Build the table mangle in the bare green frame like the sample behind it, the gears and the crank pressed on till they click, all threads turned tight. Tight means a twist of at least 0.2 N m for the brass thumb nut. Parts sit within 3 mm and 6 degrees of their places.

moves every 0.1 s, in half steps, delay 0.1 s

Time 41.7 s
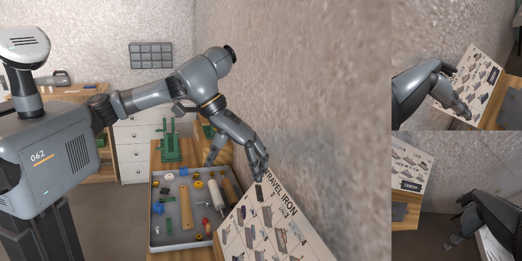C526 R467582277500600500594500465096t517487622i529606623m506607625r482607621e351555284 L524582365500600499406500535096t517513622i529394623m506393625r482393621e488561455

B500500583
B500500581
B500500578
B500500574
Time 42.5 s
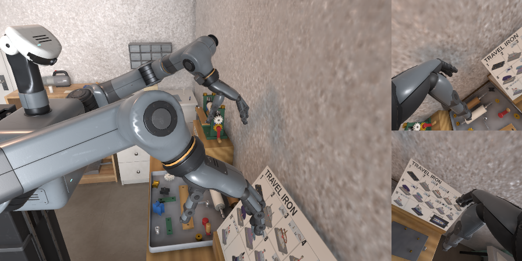C526 R513582328500600499600500509096t517487622i529606623m506607625r482607621e407555285 L527582432500600499400500491096t517513622i529394623m506393625r482393621e455561499

L500500496 B500500541
B500500533
R498500496 B500500524
B500500515
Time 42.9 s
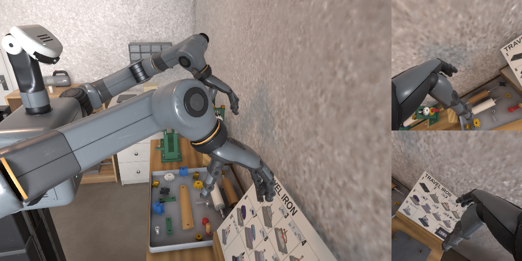C526 R521582344500600499598500521096t517487622i529606623m506607625r482607621e422555290 L523582449501600499402500480096t517513622i529394623m506393625r482393621e442561508

R498500496 L500498496
hold
hold
hold
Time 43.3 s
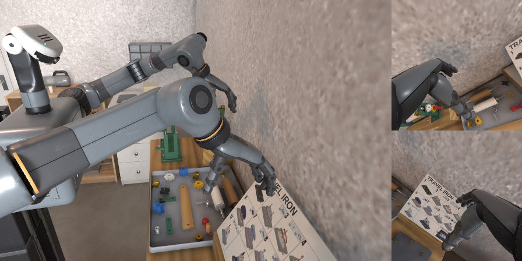C526 R522582346500600500597500523096t517487622i529606623m506607625r482607621e425554291 L522582451501600499402500478096t517513622i529394623m506393625r482393621e439560509

hold
hold
R490486502500504500500
R478472501500510500500
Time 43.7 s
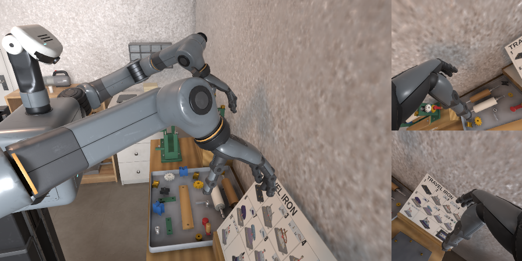C526 R522582346500600500598500522096t517487622i529606623m506607625r482607621e424554291 L522582451501600499402500478096t517513622i529394623m506393625r482393621e440560509

R460448500500520500500
R444426501500526500500
R434412503500530500500
R432410505500532500500
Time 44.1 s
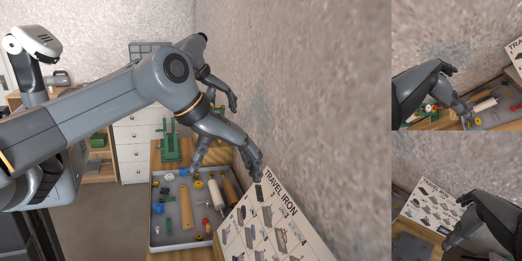C526 R512570346501600500600499507096t517487622i529606623m506607625r482607621e419551292 L522582451500600499402500478096t517513622i529394623m506393625r482393621e440560509

R440420503500530502500
R448432500500526502500e532514497
R458444496500522502500e512496505
R468458499500516502500e481472515
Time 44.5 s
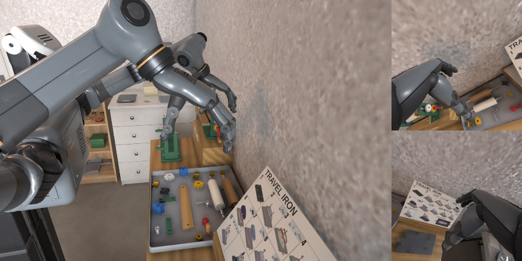C526 R500553347501600500599499485096t517487622i529606623m506607625r482607621e420551292 L522582451501600499402500478096t517513622i529394623m506393625r482393621e440560509

R478474503500510502500e473468515
R486486503e486484507
Re496496502
hold
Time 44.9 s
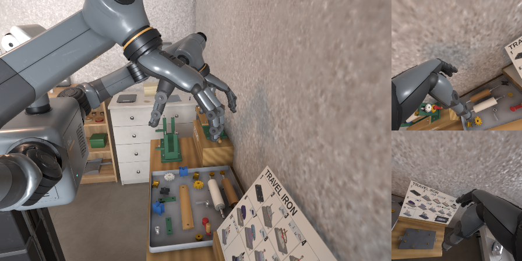C526 R495548347500600500598500479096t517487622i529606623m506607625r482607621e417546294 L522581451501600499402501478096t517513622i529394623m506393625r482393621e440560509

hold
hold
hold
L498500498498500500500
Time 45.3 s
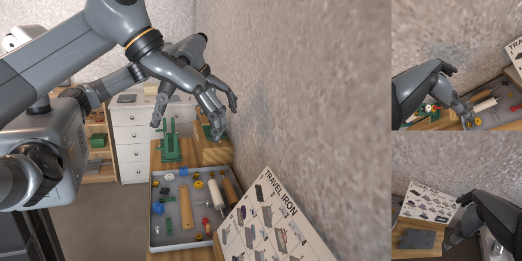C526 R496548347500600500598500479096t517487622i529606623m506607625r482607621e417546295 L522582451500600499402500478096t517513622i529394623m506393625r482393621e440560509

L500506490494502500500
L503516478488504501500
L504524466482506501500e502512502
L502530454476506501500e502516504
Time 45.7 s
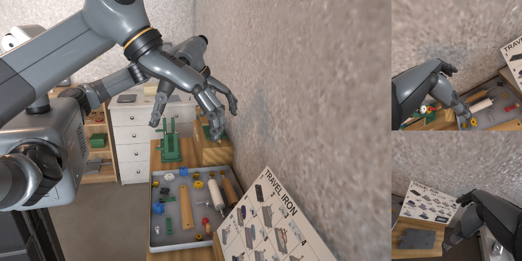C526 R496548347500600500598500479096t517487622i529606623m506607625r482607621e417546295 L523584448500600493402499480096t517513622i529394623m506393625r482393621e440562509

L499532444468508503500e504522504
L497534432458508504500e506530504
L495536424450506508500e504536506
L492532416444504509500e504540506
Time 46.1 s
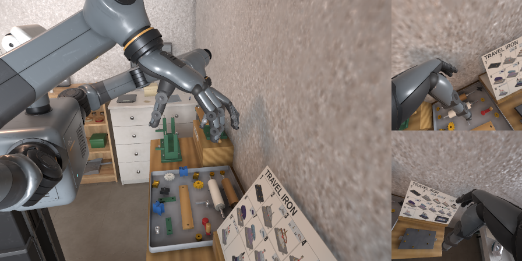C526 R496548347500600500598500479096t517487622i529606623m506607625r482607621e417546295 L522591433496595468401492487096t517513622i529394623m506393625r482393621e441566510

L492524414435500511500e504546506
L490514413427496515500e500552510
L492504418421490520500e500554506
L497494430415484526500e498558506
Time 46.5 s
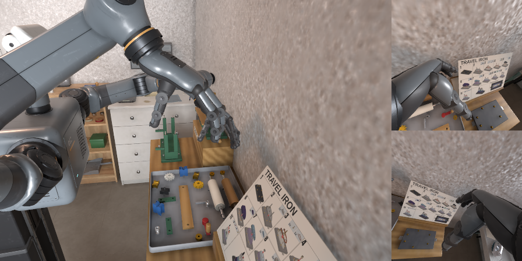C526 R496548347500600500598500479096t517487622i529606623m506607625r482607621e417546294 L520594414489567427403477494096t517513622i529394623m506393625r482393621e442576511

L506484446411478530500e494562508
L519480469408470534500e490564508
R500500500 L536484494406462540500e488568505
L551492520406456546500e484570503
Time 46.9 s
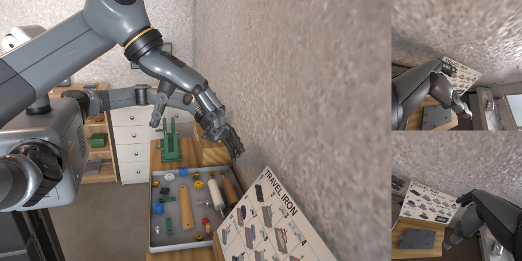C526 R496548347500600500598500479096t517487622i529606623m506607625r482607621e417546295 L523589403496507400412453500096t517513622i529394623m506393625r482393621e441588512

L554486550395452557500e476572507
L544456584375450574500
L533448622358450586500
L523472647352454589500e447566518
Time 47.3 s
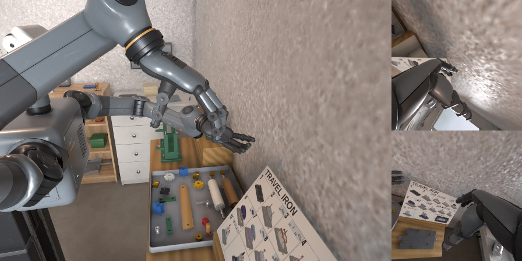C526 R496549347500600500598500479096t517487622i529606623m506607625r482607621e417546295 L535580417543441432439425527096t517513622i529394623m506393625r482393621e436602514

L515520655354456590500e443562515
L501560648358456588500e441560511
L482596633364456586500e438558509
L465622617372454584500e438552507
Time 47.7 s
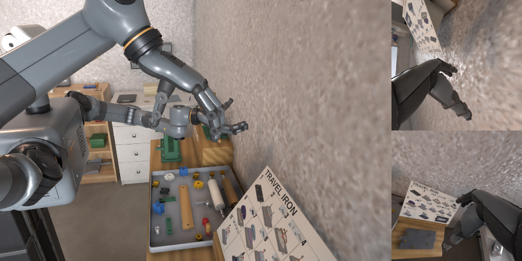C526 R496548347500600500598500479096t517487622i529606623m506607625r482607621e417546294 L539587452590460517464455582096t517513622i529394623m506393625r482393621e424615517

L452640598384452581500e442544505
L440650583394450577500e444536505
L435654571405446576500e448528504
L431650559417446572500e454522502
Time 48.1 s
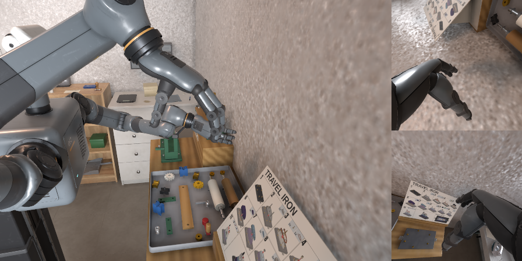C526 R496548347500600500598500479096t517487622i529606623m506607625r482607621e417546295 L527621474576544548445503584096t517513622i529394623m506393625r482393621e411625519

L426636545427446567500e458518502
L423616531437448559500e460516502
L421594520448452554500e464512500
L423576513458458548500e470510501
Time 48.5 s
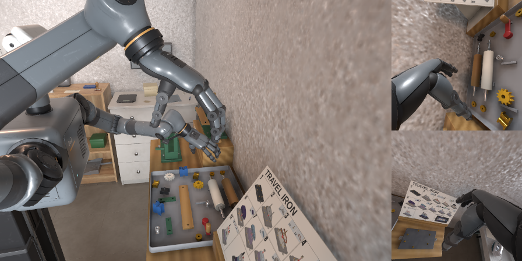C526 R496548347500600500598500479096t517487622i529606623m506607625r482607621e417546295 L509651482526591532415506552096t517513622i529394623m506393625r482393621e401629520

L432560505466464543500e474508501
L444546501472470535500e478506499
L456534502479476527500e482504499
L468522501485484519500e488502499
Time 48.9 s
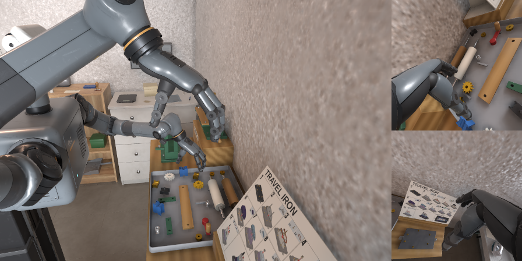C526 R496548347500600500598500479096t517487622i529606623m506607625r482607621e417546295 L494663482493599510405490529096t517513622i529394623m506393625r482393621e395631520

L480514499491490514500e494500502
L492504500
hold
hold
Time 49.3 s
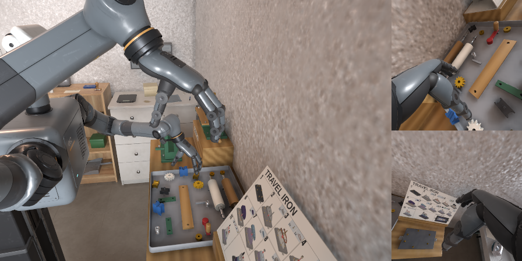C526 R496548347500600500598500479096t517487622i529606623m506607625r482607621e417546295 L490665482484599504404484524096t517513622i529394623m506393625r482393621e393631520

L500500500
Lt500499500i500501500m500501500r500501500
L504504506t500494502i499506501m500507500r501507500
L509506516t500489502i499511501m500512500r501512500
L519514531t500486501i499514501m500512500r501512500
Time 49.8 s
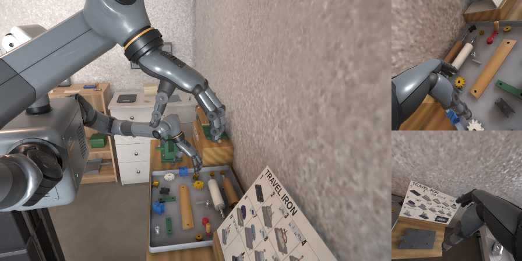C526 R496548347500600500598500479096t517487622i529606623m506607625r482607621e417546295 L491666482484599504404484524096t517511622i529396624m506395625r482395621e393631520

L530522547t500487500i499513500m500512500r501512500
L537530562t500491499i499512500m500512500r501512500
L543532570t500490500i499511500m500512500r501512500
L539538564t500487500i499512500m500512500r501512500
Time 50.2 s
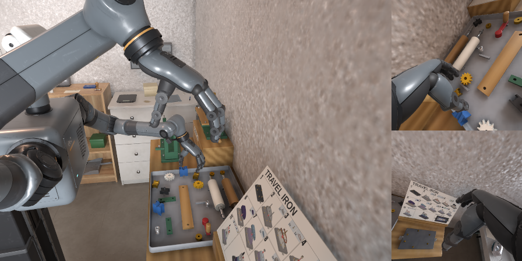C526 R496548347500600500598500479096t517487622i529606623m506607625r482607621e417546295 L496670492484599504404484524067t517495624i527413625m506411625r484411621e395630520

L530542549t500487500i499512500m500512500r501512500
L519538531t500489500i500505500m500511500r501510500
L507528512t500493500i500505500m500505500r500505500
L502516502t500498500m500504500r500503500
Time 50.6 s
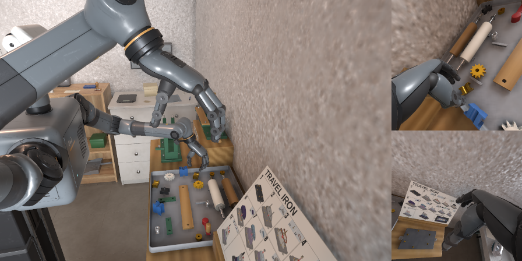C526 R496548347500600500598500479096t517487622i529606623m506607625r482607621e417546295 L503679503484599503404484524039t517481624i526426625m506426625r485426621e399630519

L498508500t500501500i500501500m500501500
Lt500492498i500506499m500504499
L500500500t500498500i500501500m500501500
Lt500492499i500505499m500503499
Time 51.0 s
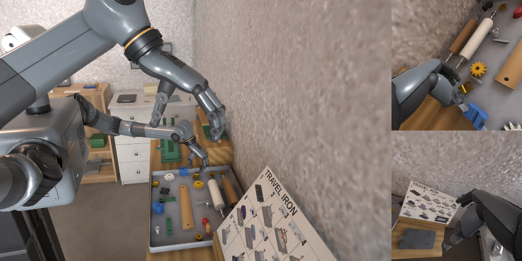C526 R496548347500600500598500479096t517487622i529606623m506607625r482607621e417546295 L503681503484599504404484524033t517478623i526429625m506429624r485429621e399631519

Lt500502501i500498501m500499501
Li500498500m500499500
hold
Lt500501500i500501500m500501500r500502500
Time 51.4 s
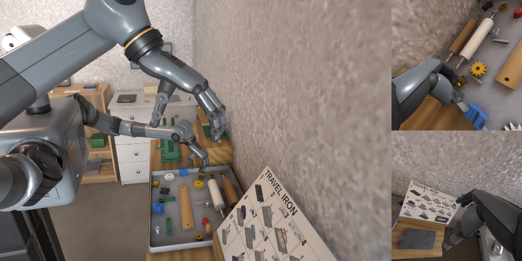C526 R496548347500600500598500479096t517487622i529606623m506607625r482607621e417546295 L503681503484599504404484524029t517475623i526430625m506430625r485429621e399631519

L506500500500500496500i500501500m500501500
L516500501498500492500r500501500
L520502501496500490500
L522500501497502488500
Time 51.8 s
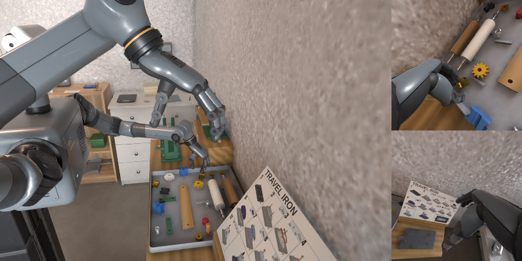C526 R496548347500600500598500479096t517487622i529606623m506607625r482607621e417546295 L506681503488599503404488524029t517476624i526431625m506431624r485430621e399631518

L516500503
L506500502498500496500
L502500500
hold
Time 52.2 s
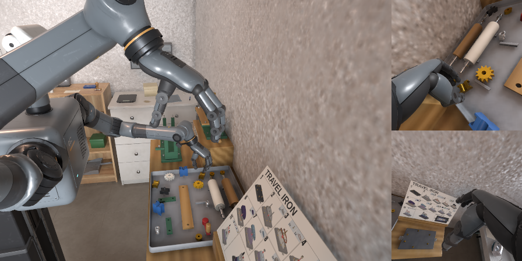C526 R496548347500600500598500479096t517487622i529606623m506607625r482607621e417546295 L508681503493600501403493525029t517476624i526431625m506431624r485430621e400632518

hold
L500500496506500498500
L502500490512502497500
L503502482520504495500
L505502476524504493500
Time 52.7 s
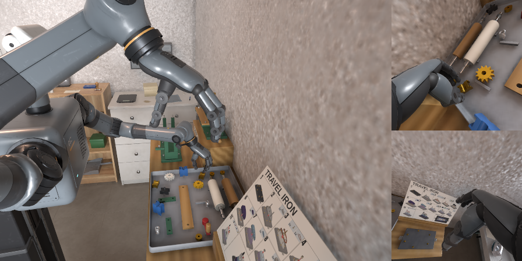C526 R496548347500600500598500479096t517487622i529606623m506607625r482607621e417546295 L509681503494600506403493525029t517476624i526431625m506431624r485430621e400632517

L503502480520504495500
L503500486514504497500
hold
L500500500502500498500
